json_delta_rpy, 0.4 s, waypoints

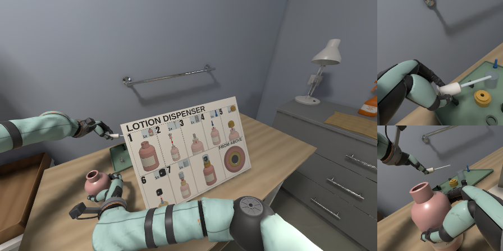R 461 347 63, 18 92 -36, 98 -19 1, 60, tips 13 4 104, 18 76 105, 4 76 105. L 662 420 117, 27 -42 -86, -90 -44 -6, 8, tips 13 -25 104, 13 -52 105, 5 -38 53. Base. Camera 236 15 463, 83 12 -54, 13 -99 -3

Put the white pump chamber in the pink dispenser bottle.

{"right": {"position": {"x": -0.2, "y": 0.1, "z": -0.1}, "grip": 0.56, "thumb": {"thumb_x": 3.8, "thumb_y": 47.0, "thumb_z": -14.0}, "index": {"index_x": -0.5, "index_y": -32.6, "index_z": -5.9}, "middle": {"middle_x": 0.0, "middle_y": -17.0, "middle_z": -2.0}}, "left": {"position": {"x": -19.5, "y": -14.8, "z": 37.4}, "rotation": {"roll": 11.4, "pitch": -5.1, "yaw": -12.8}, "grip": 0.00, "thumb": {"thumb_x": 1.1, "thumb_y": -10.8, "thumb_z": -3.1}, "index": {"index_x": 1.2, "index_y": 10.4, "index_z": -3.5}, "middle": {"middle_x": 0.0, "middle_y": 0.5, "middle_z": 0.6}}, "base": {"forward": -0.1, "left": 0.0, "turn_left": 0.0}}
